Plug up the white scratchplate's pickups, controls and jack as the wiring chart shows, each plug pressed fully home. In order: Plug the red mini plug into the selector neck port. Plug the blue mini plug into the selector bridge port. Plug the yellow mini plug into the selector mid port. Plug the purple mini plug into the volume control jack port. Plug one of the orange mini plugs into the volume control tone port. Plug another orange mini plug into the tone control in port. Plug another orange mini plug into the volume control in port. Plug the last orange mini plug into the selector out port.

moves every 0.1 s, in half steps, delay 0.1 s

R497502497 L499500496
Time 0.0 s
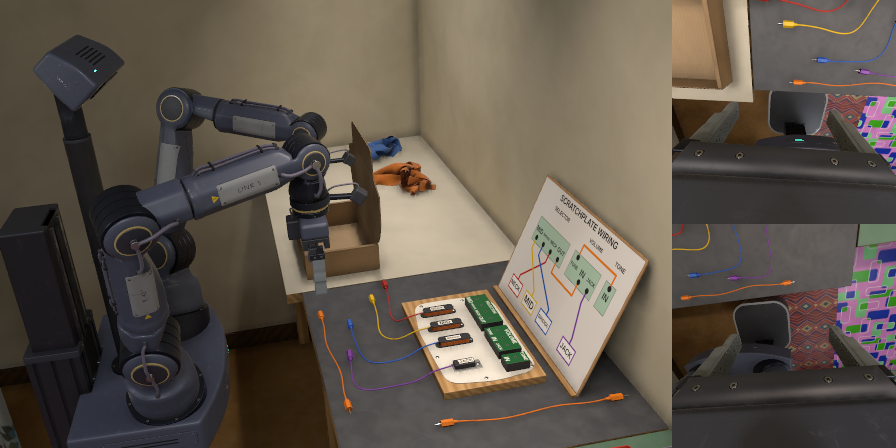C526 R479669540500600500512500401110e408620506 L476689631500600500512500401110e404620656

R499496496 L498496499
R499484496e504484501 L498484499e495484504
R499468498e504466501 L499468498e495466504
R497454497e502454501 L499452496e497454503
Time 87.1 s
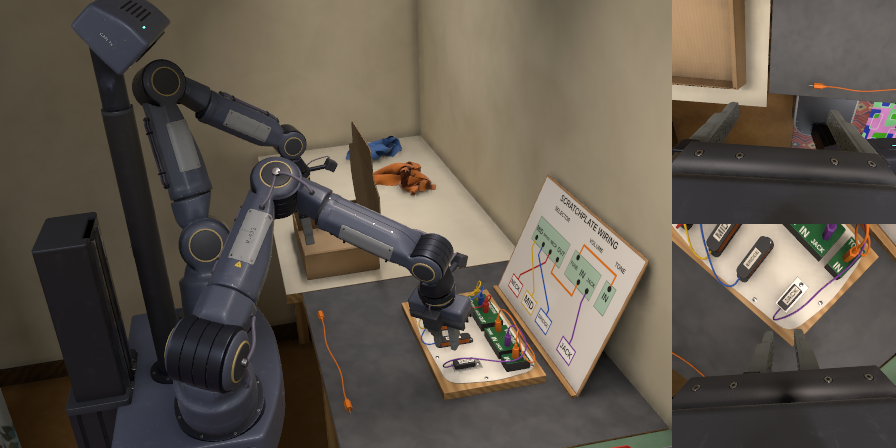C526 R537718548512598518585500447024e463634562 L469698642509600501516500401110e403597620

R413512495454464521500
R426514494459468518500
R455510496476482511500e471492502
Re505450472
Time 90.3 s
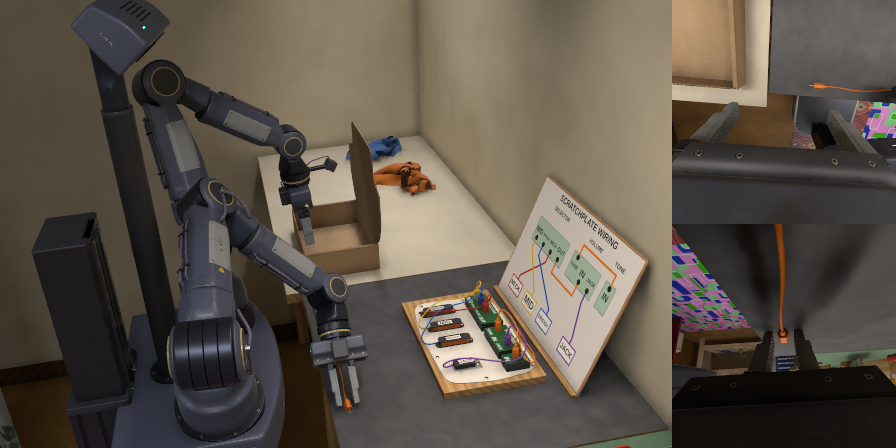C526 R488743537512571430598500518024e427646573 L469698642509600501516500401110e403597620

R499502498500500500476
hold
hold
hold
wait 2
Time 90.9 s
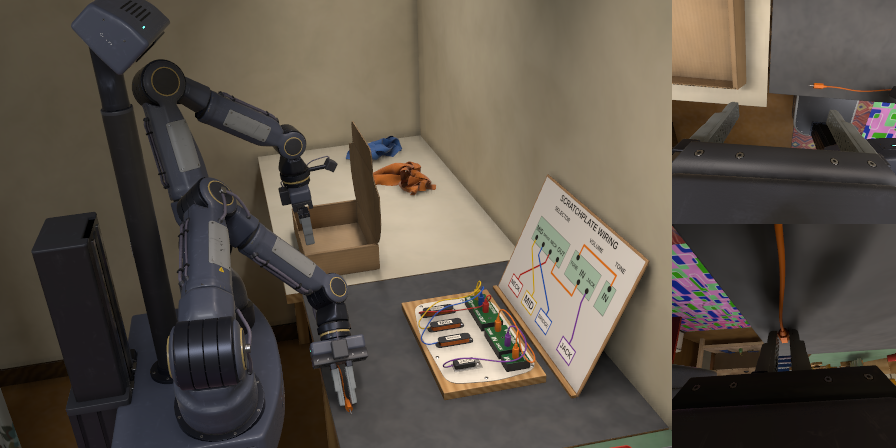C526 R488743537512571430598500518013e427646573 L469698642509600501516500401110e403597620

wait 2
R500482500e486494496
R501462502502504501500e477488492
R506446513513512501500e482476488
R511440524521522502500e494468487
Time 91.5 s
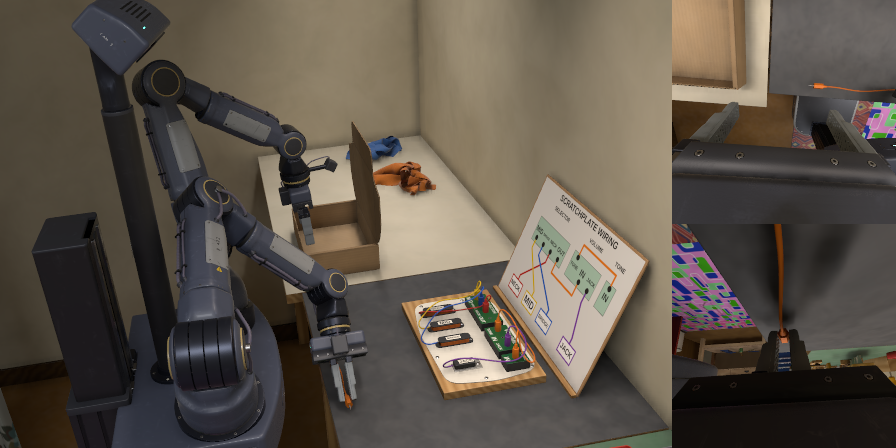C526 R488739538511571431599500517012e424645573 L469698642509600501516500401110e402597620

R514436536532532502500e508462483
R518434541538538502500e518460483
R523436544541542499500e529450477
R531442543543542496500
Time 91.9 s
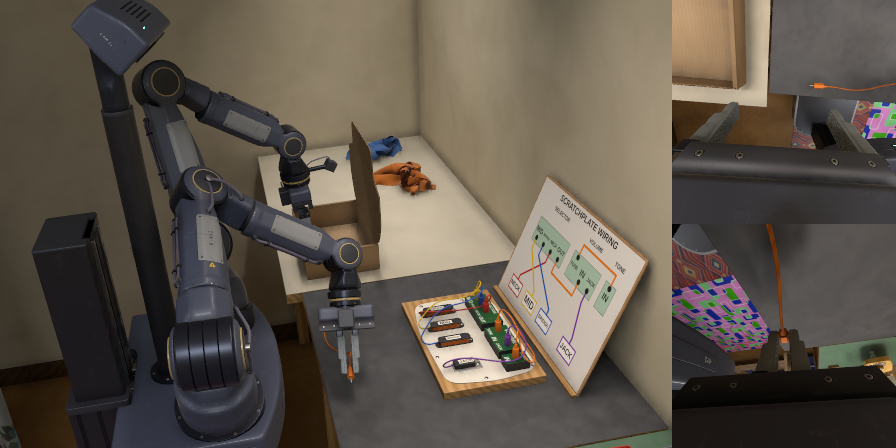C526 R491726544498584445600500496012e425637569 L469698642509600501516500401110e403597620

R543456542542542493500
R553466539540542489500
R566480536539544485500
R577490530538542481500
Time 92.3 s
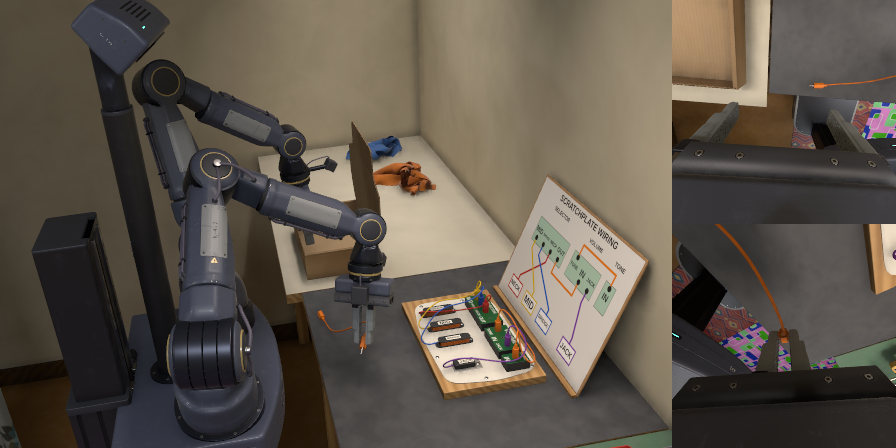C526 R499716553490596474594501467012e434627564 L469698642509600501516500401110e403597620

R589502527538542479500
R597510527537542475500e559488481
R603516525534542474500e558492484
R605516527531542471500
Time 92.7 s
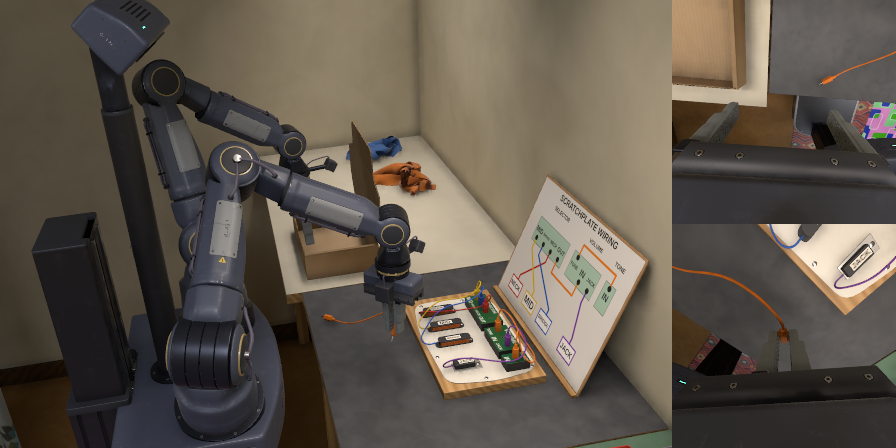C526 R517715560501600502580500440012e445624561 L469698642509600501516500401110e403597620

R603516527528542467500
R603516527528542465500
R603516525525542464500
R601516526523542463500
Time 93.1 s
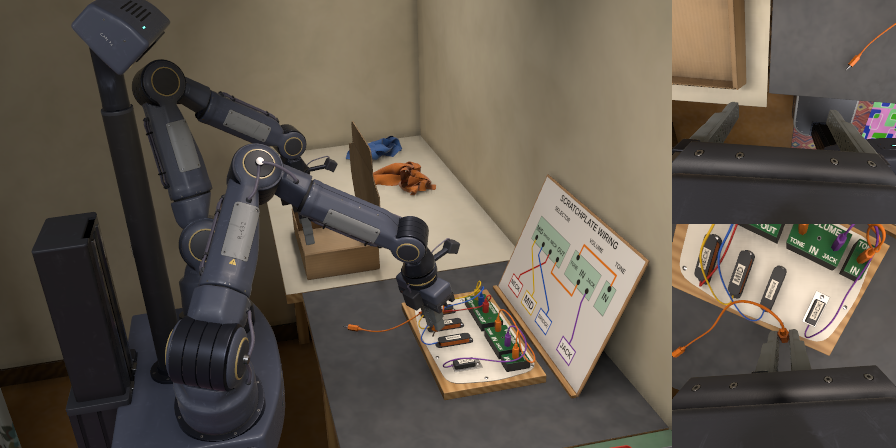C526 R539718565525595519558500419012e455626560 L469698642509600501516500401110e403597620

R601518526518542462500
R598520523514540461500
R586524519511534464500
R571524516508528471500
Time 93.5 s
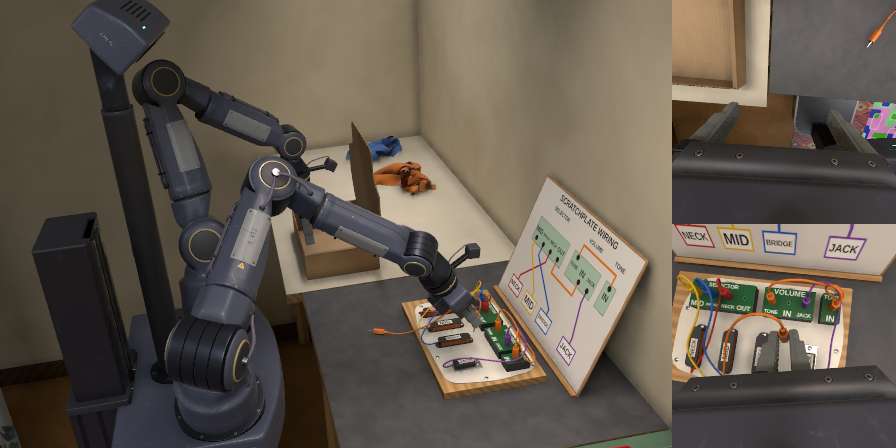C526 R559721570554582519532500405012e460635564 L469698642509600501516500401110e403597620

R550518509504520478500
R535514507504514484500
R516508504502508491500
hold
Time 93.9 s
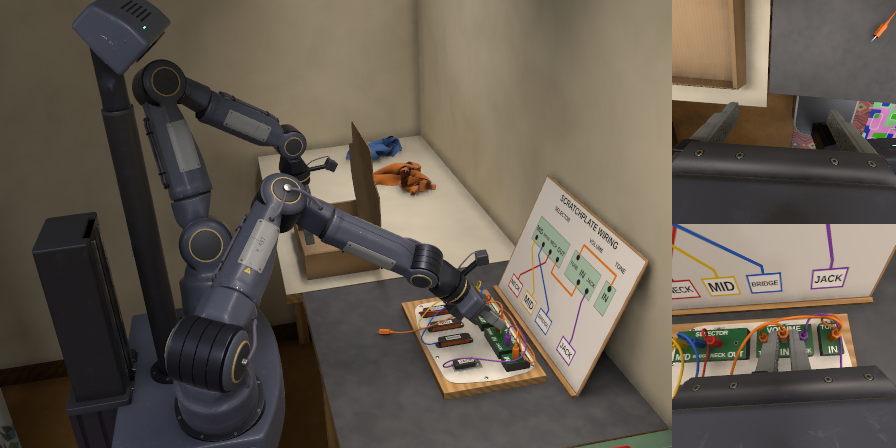C526 R571724572569571512517500401012e463645568 L469698642509600501516500401110e403597620

hold
hold
hold
hold
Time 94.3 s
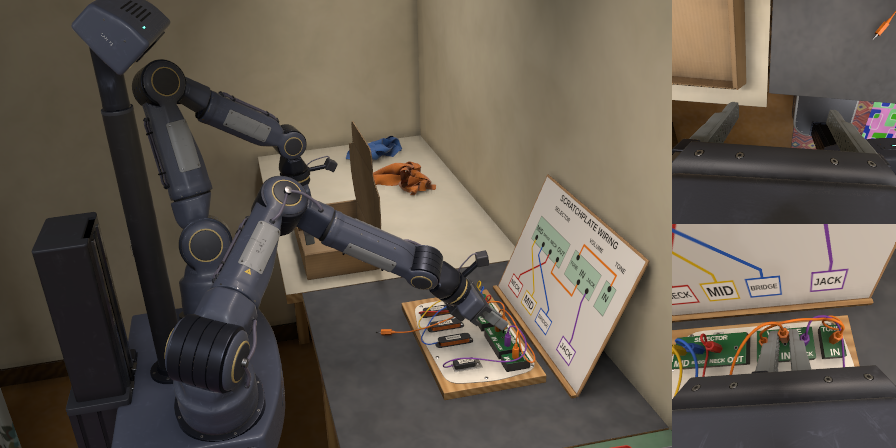C526 R572725572570570511515500401012e462646569 L469698642509600501516500401110e403597620

hold
R499502498
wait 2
R498508499
R498514499
R499516498
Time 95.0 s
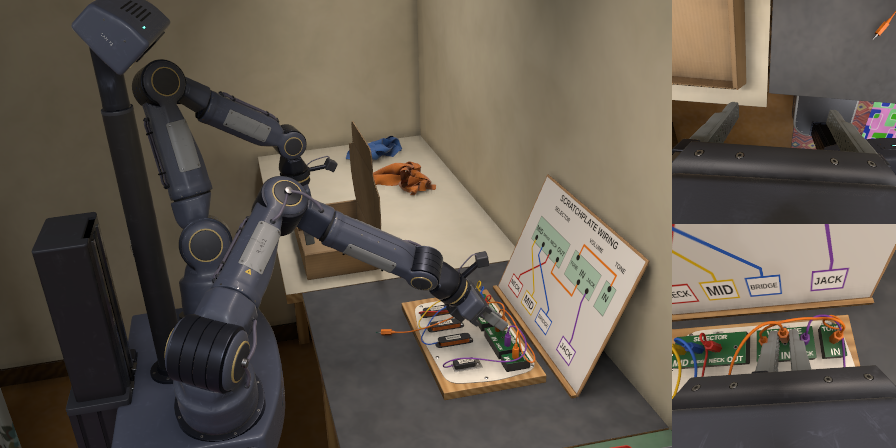C526 R572726572570570511516500401012e463646569 L469698642509600501516500401110e403597620

R499512498
R499512498e499510504
R498512499
R498512499
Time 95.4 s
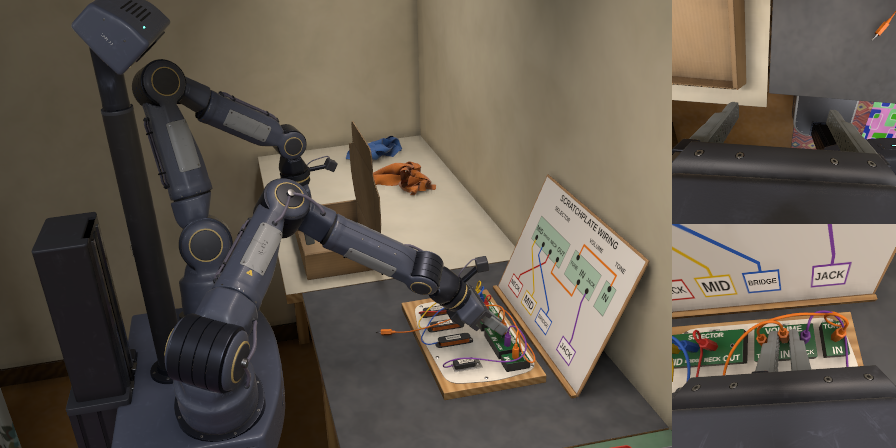C526 R572728572570570511515500401012e463647569 L469698642509600501516500401110e403597620

R499512496499500502500
hold
hold
hold
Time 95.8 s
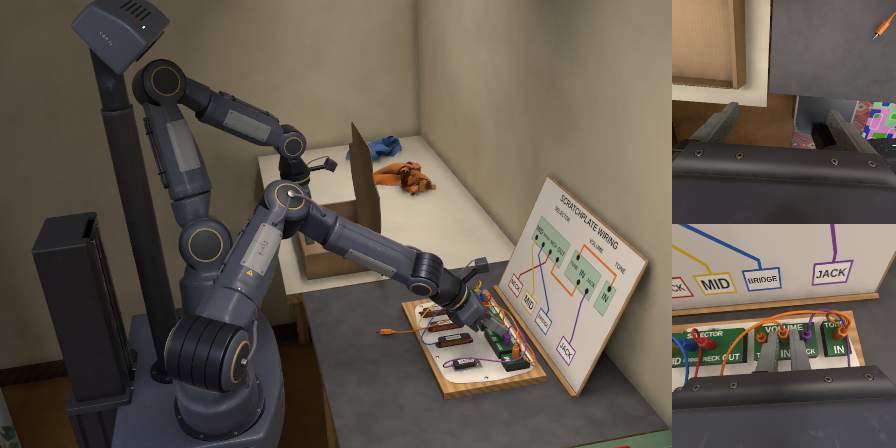C526 R572729573570570511516500401012e463648569 L469698642509600501516500401110e403596620

R497512497
R497516497
R495520497499500504500
R495522497
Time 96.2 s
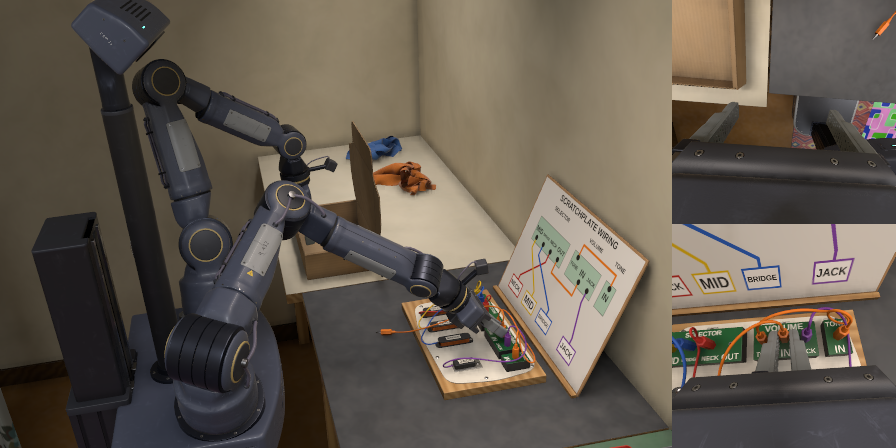C526 R572730573570570511516500401012e464649569 L469698642509600501516500401110e403596620

R495524497
R495524497
R495520497
hold
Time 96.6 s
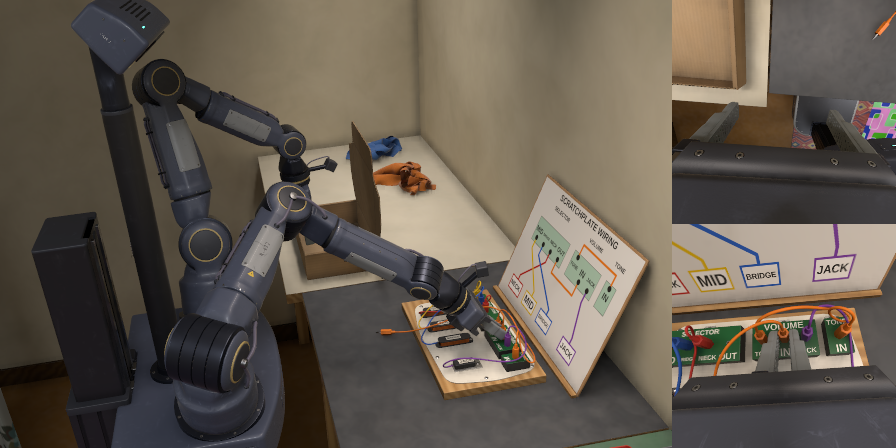C526 R572731573570570511515500401012e464649569 L469698642509600501516500401110e403596620

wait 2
R495512497
R497508497501500502500
R499504496500500500500
R499500498499500498500
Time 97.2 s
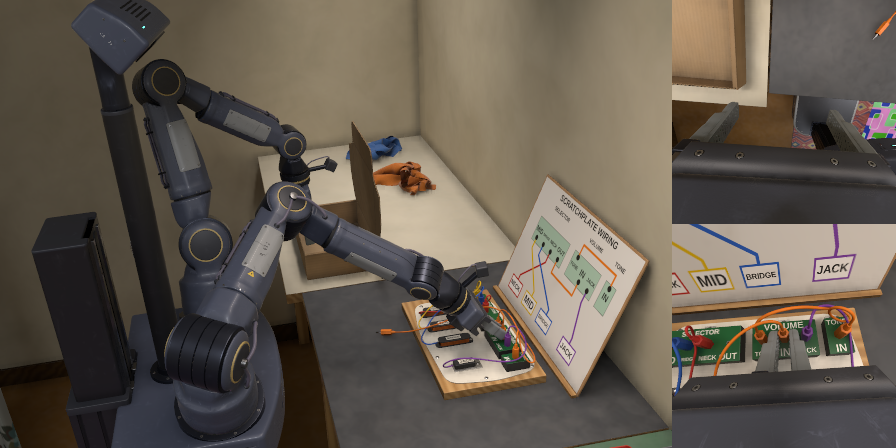C526 R572731573570570511515500401012e464649569 L469698642509600501516500401110e403596620

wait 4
R499498498
hold
hold
R499498498499500498510
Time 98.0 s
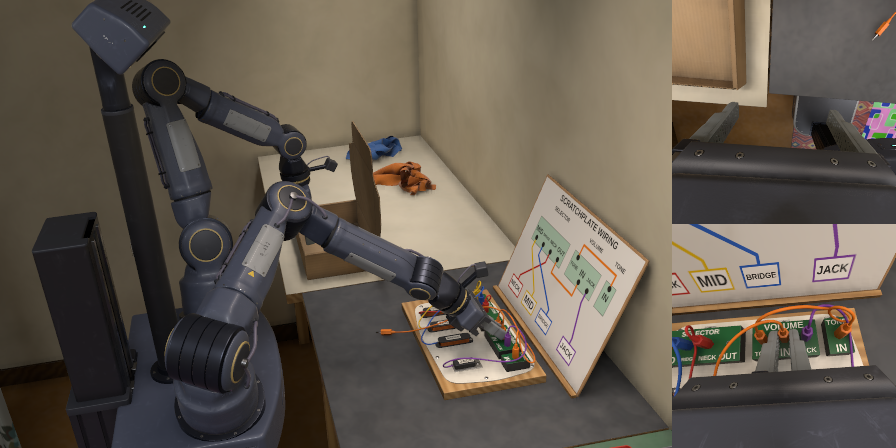C526 R572731573570570511515500401012e464649569 L469698642509600501516500401110e403596620

R499498498499500498506
hold
hold
hold
hold
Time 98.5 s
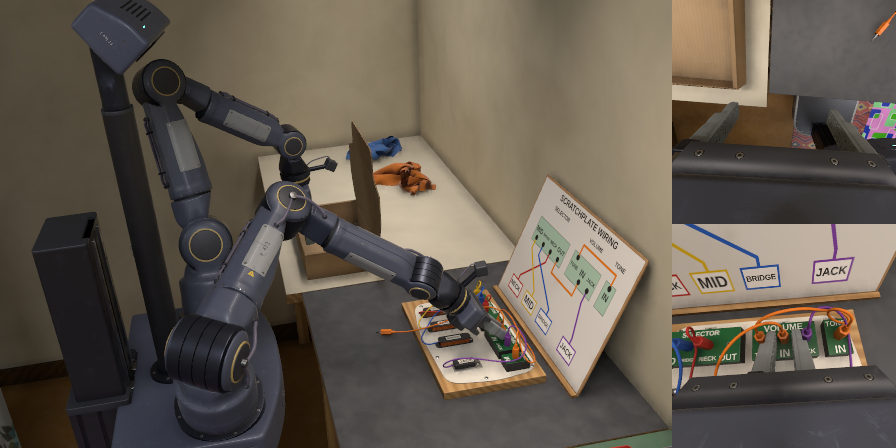C526 R572730572571570511515499401018e464649569 L469698642509600501516500401110e403596620

R491496498 L506506492501502502495
R480484495 L517514481500504508500
R466470489501500502500e466468499 L533524468498508515485
R451458482501500504500e453456496 L548532456498512521500
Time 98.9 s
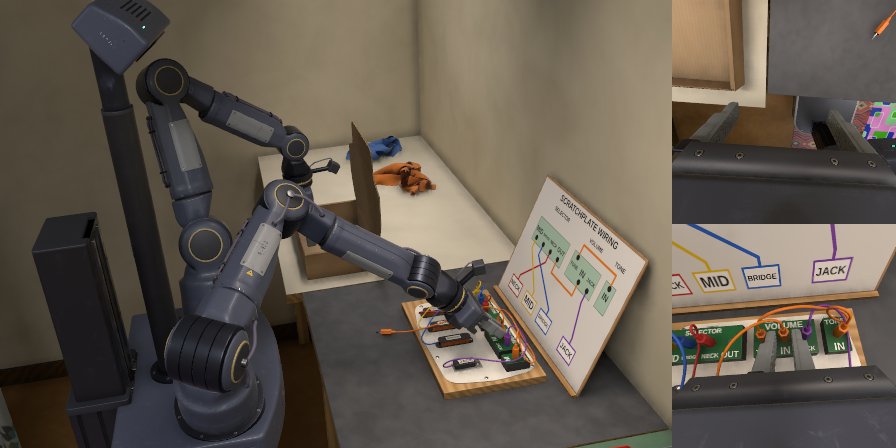C526 R570729572571570511515500401018e462647569 L471699641506600501514500401107e406596621

R437450468500500506500e447442490 L561542442497514526486
R425446448497500513500e447430480 L572550430498518532500
R421452425495500520500e453422467 L580558424498520536485
R422462407495500526500e468428461 L582558423500520535500
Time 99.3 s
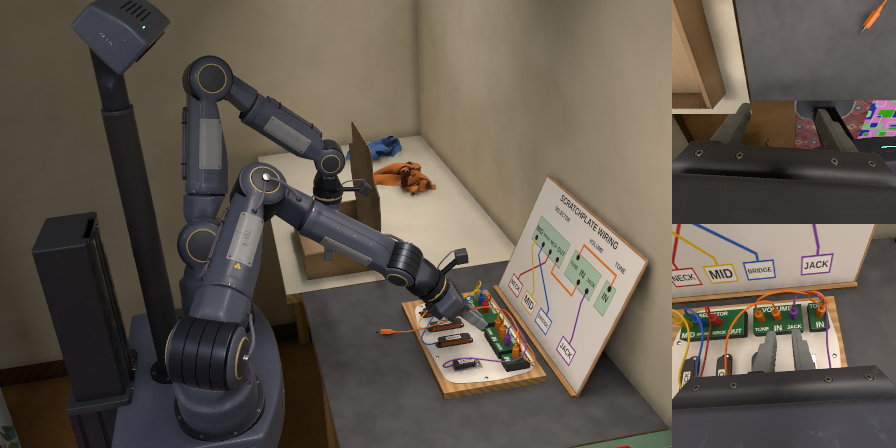C526 R558719566568573511516500401018e452636567 L483707630488599500504500400081e432597624

R423468397495500528500e478434458 L582558421502520537485
R422470393496502530500 L583558419502520537500
R424474392495502533500 L582558421504520536486
R425472394495500533500 L579556426503520534500
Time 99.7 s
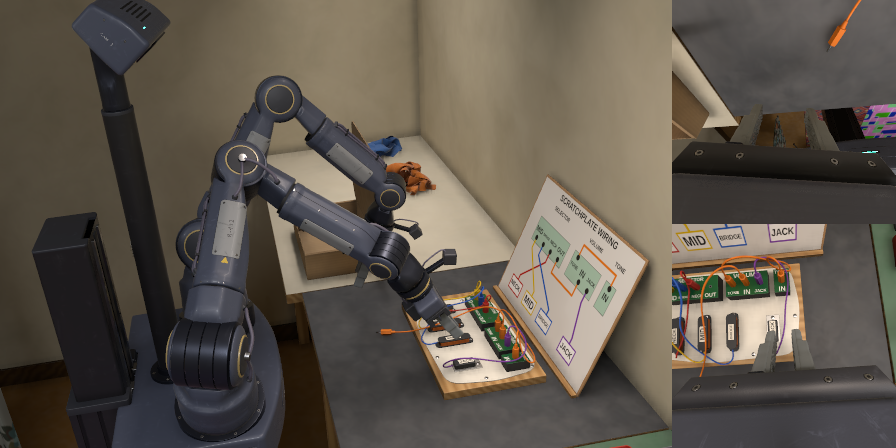C526 R542711547553584509516500401018e446622559 L500719614462592504490500401052e467610617

R424472392494500531500 L570552433504518530491
R422472393494500531500 L559546444505516526500
R425472394492502531500 L544534457505512519496
R428472398494502531500 L533526468504508513500
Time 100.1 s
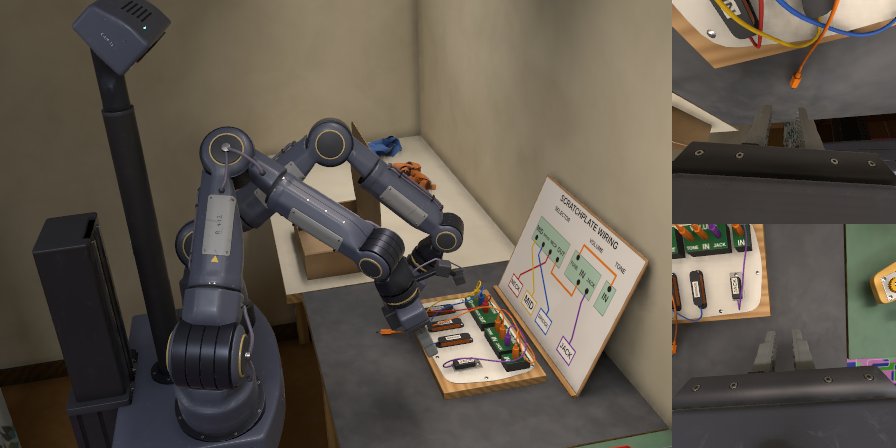C526 R527705526534594506516501401018e444612550 L515729600443581513477500403030e490631604

R433476409494500529500 L520516482502504508500
R443480422494500524500
R456484440495500518500
R469488455497500513500
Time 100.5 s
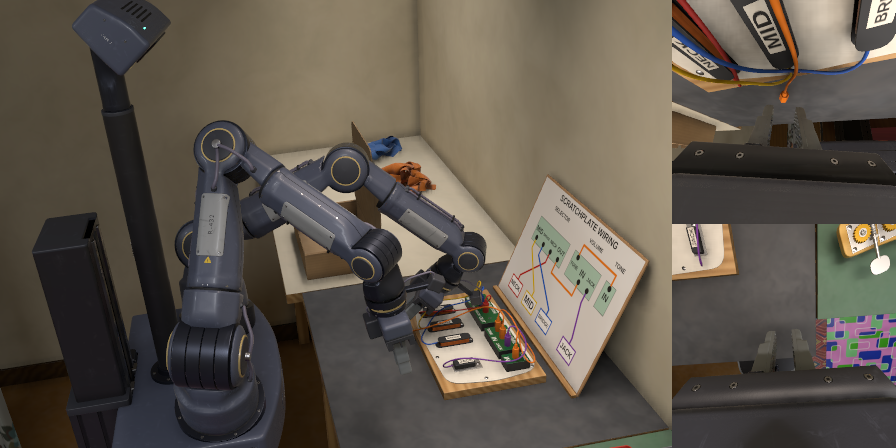C526 R514700508515599503516500401018e445608544 L520732595438576517473500404026e495641599

R480494472498500509500 L498502499
hold
hold
hold
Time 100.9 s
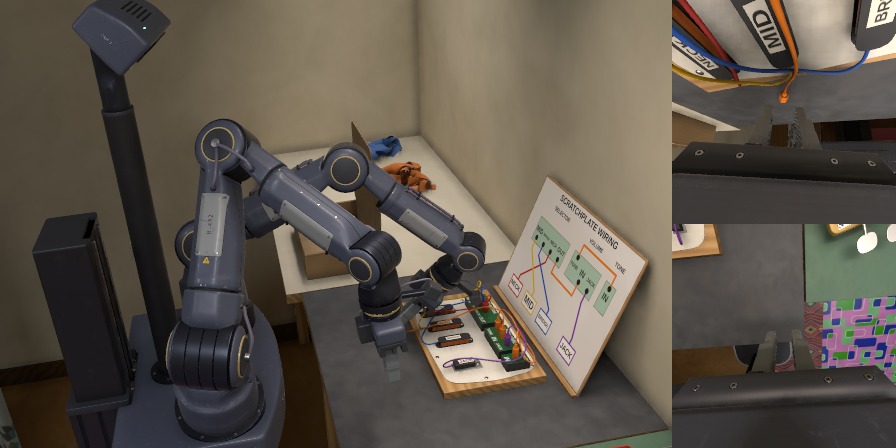C526 R509698502508600502516500401018e447607542 L520733595438577517474500404026e495641599

hold
hold
L499500502
hold
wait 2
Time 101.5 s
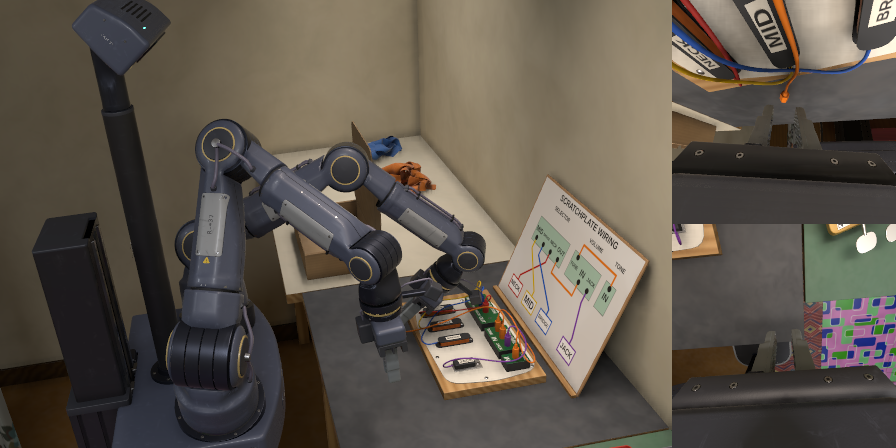C526 R509698502508600501516500401018e447607542 L520732595438577517474500404026e495641599

L484516502500502500500
L469532507500504500500
L457542510500504500500
L461540509500504500500
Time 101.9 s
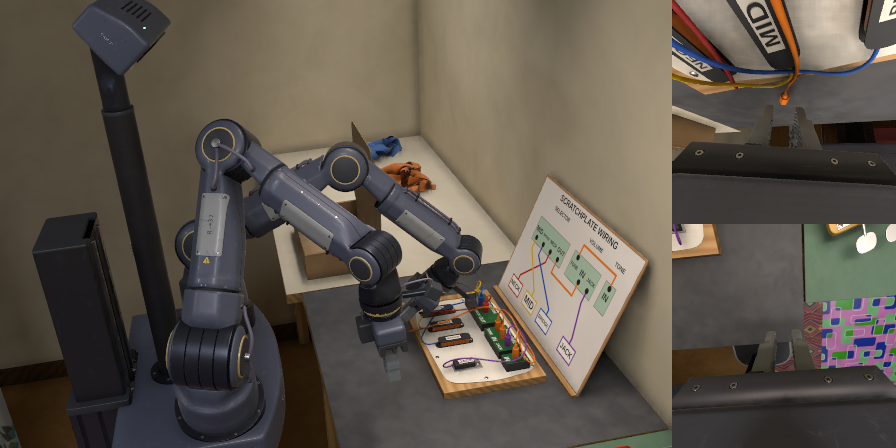C526 R509698502508600501516500401018e447607542 L517735596438577518472500404026e495640599

L472534506
L487526504
L494516502
hold
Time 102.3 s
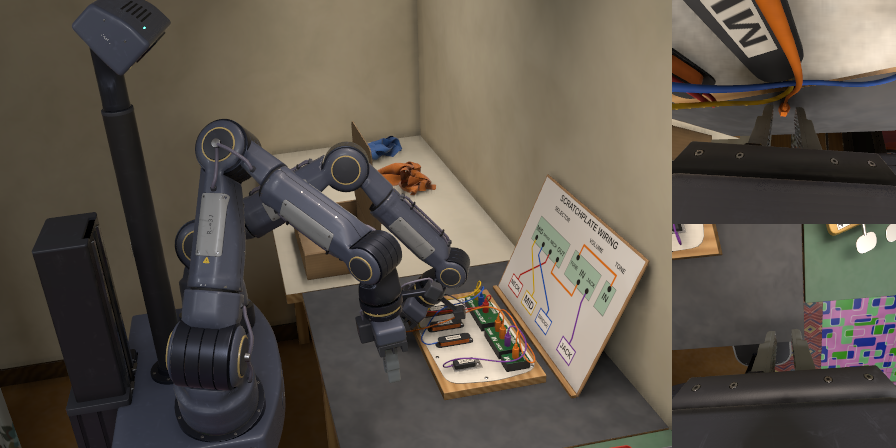C526 R509698502508600501516500401018e447607542 L512742598438576519471500404026e495641600

hold
L498500499500500500474
hold
hold
hold
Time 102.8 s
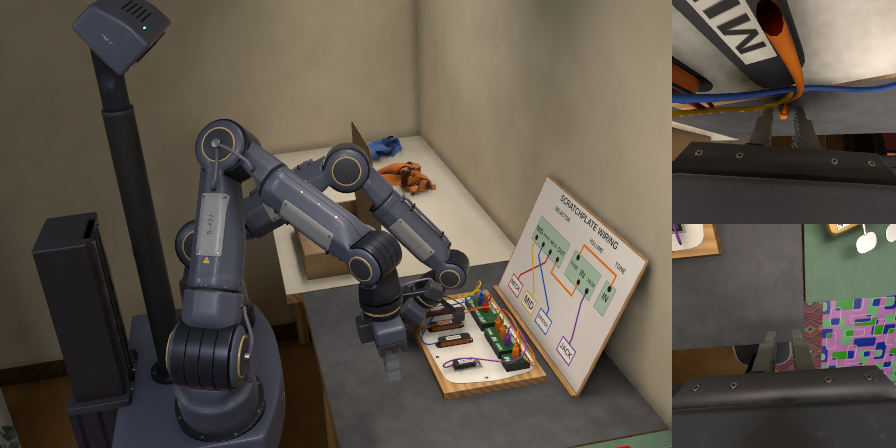C526 R509698502508600501516500401018e447607542 L511743598438576519471500404017e496641600

hold
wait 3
L500482500
L504462499499500496500
L517442493496496487500
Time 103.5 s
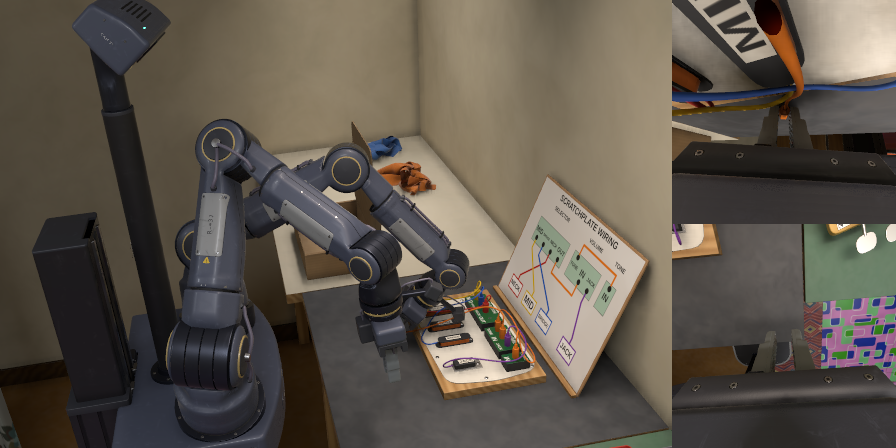C526 R509698502508600501516500401018e447607542 L511742598438576519471500404012e495641600

L532430489494492477500
L550418486490488463500
L562414485489484453500
L568426483490482449500
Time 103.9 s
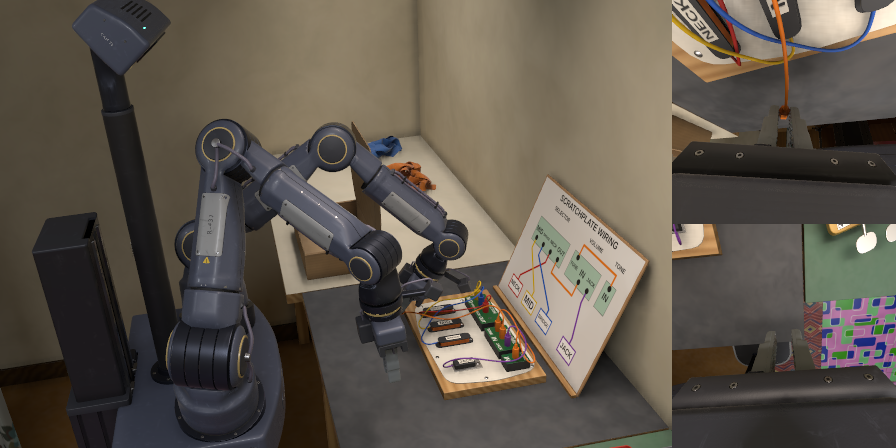C526 R509698502508600501516500401018e447607542 L518728596450586513475500403012e488628603

L568446485491482446500
L567468487493484446500
L568482489493484446500
L566500490495482445500
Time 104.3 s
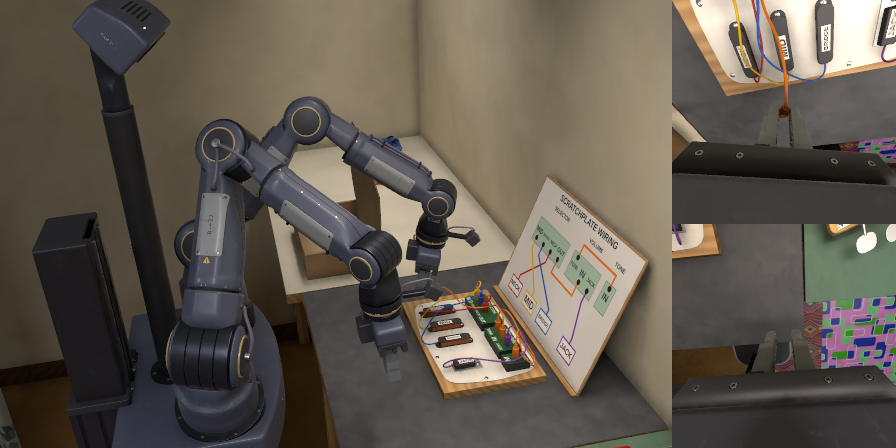C526 R509698502508600501516500401018e447607542 L532715593485599502488500401012e477616607

L566510492497482443500
L564514492501482444500
L565516494501482444500
L567520494503484445500
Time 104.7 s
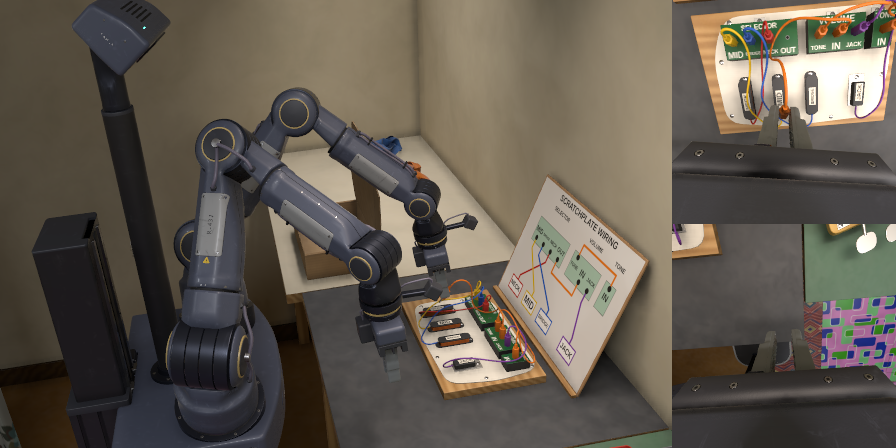C526 R509698502508600501516500401018e447607542 L546716591523597500500500400012e472611605

L567522496504484449500
L570522499505486457500
L570522505504488463500
L559520511505492474500
